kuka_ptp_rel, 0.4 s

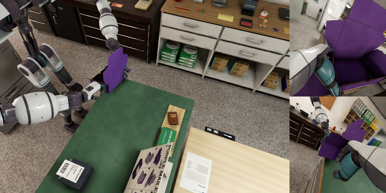R joints 78 64 -101 115 126 -18 -68, 510 -121 913, 8 36 -93, 24 90 37, 31, tips 22 28 153, 30 80 153, 6 77 151. L joints 35 63 -68 114 102 2 21, 500 107 874, -3 -90 -44, -100 3 1, 119, tips 10 18 146, 25 -139 146, 5 -139 150. Torso joints 551. Base. Camera 1019 -703 1879, -19 56 -81, 93 36 3

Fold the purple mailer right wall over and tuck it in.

R: PTP_REL {A1 6.15, A2 -2.45, A3 -5.14, A4 -1.08, A5 -7.44, A6 -3.91, A7 7.69}
R: GRIP(62.7)
R: SET_index({index_x 0.0, index_y 4.9, index_z -0.8})
R: SET_middle({middle_x 0.3, middle_y 7.6, middle_z 0.2})
L: PTP_REL {A1 -1.62, A2 0.63, A3 1.53, A4 0.11, A5 -2.13, A6 -0.44, A7 2.16}
L: SET_thumb({thumb_x -0.9, thumb_y 0.9, thumb_z 0.5})
SET_torso({t1 0.9})
